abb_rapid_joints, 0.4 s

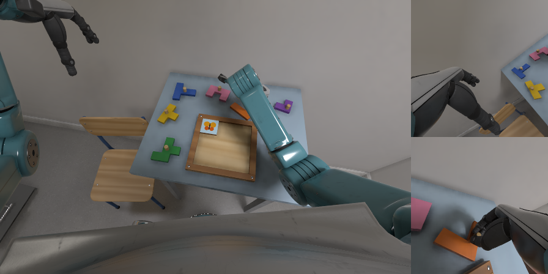R joints 33 4 -24 91 -24 -105 74, 531 -221 27, 1 0 -100, 49 -87 0, 6, tips 16 35 124, 21 55 125, 4 57 125. L joints 57 25 -11 112 36 -115 16, 530 249 283, 0 0 -100, -99 17 0, 96, tips 15 12 123, 21 -106 124, 4 -106 125. Torso joints 303. Camera 135 -6 540, 48 -4 -87, -9 -100 0
T_ROB_R: MoveAbsJ [33.3,3.9,-24.2,90.5,-24.1,-105.5,73.9], vmax, fine, tool0;
T_ROB_R: g_MoveTo 6.1;
T_ROB_R: Set_thumb [15.8,35.1,124.2];
T_ROB_R: Set_index [21.5,55.3,124.9];
T_ROB_R: Set_middle [3.9,57.2,125.2];
T_ROB_L: MoveAbsJ [57.4,24.7,-11.3,111.8,36.2,-115.3,16.2], vmax, fine, tool0;
T_ROB_L: g_MoveTo 96.0;
T_ROB_L: Set_thumb [15.2,12.0,123.1];
T_ROB_L: Set_index [21.2,-105.7,124.2];
T_ROB_L: Set_middle [4.1,-106.2,125.3];
Set_torso [302.8];

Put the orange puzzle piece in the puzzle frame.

T_ROB_R: MoveAbsJ [35.7,5.4,-24.9,97.0,-21.9,-111.2,68.9], vmax, fine, tool0;
T_ROB_R: g_MoveTo 0.0;
T_ROB_R: Set_thumb [16.2,39.6,123.3];
T_ROB_R: Set_index [20.5,52.3,123.9];
T_ROB_R: Set_middle [4.1,54.6,124.2];
T_ROB_L: MoveAbsJ [57.5,24.7,-11.3,111.8,36.2,-115.4,16.2], vmax, fine, tool0;
